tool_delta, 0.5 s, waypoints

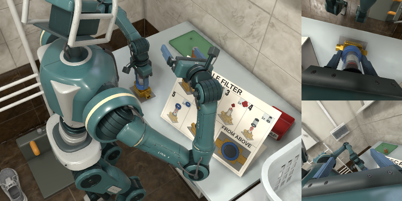R 99 686 794, -30 12 95, 91 33 25, 110. L -37 1061 1016, 1 100 1, -54 0 84, 59. Base. Camera 1134, 0 76 65, 100 0 0

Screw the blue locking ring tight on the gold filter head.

R500501500 L499499500500500626490 B500500500
